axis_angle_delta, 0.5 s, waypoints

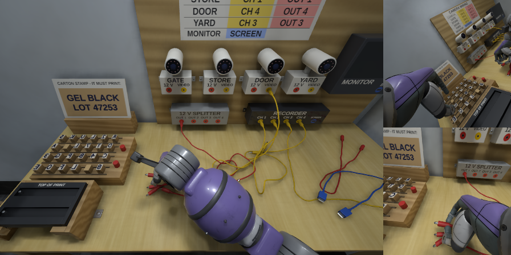R 447 114 55, -9 49 -87, 96 -20 -21, 1, tips 15 34 107, 19 55 108, 6 45 62, -10 43 56. L 381 460 222, 35 -14 -93, -86 35 -38, 17, tips 15 -24 124, 16 -69 125, 6 -43 74, -10 -40 66. Base. Head 0 43. Camera 177 0 516, 74 0 -68, 0 -100 0

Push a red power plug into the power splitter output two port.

right position: 3.9 -2.6 7.2; rotation: 0.32 0.61 -0.72 32.7; gripper: 0.0; thumb: 0.2 0.8 -0.4; index: 0.2 -0.8 -0.5; ring: 0.0 0.0 0.0
left gripper: 1.7; thumb: 0.0 0.0 0.0; index: 0.0 0.0 0.0; middle: -0.1 0.0 0.0; ring: 0.0 0.0 0.0
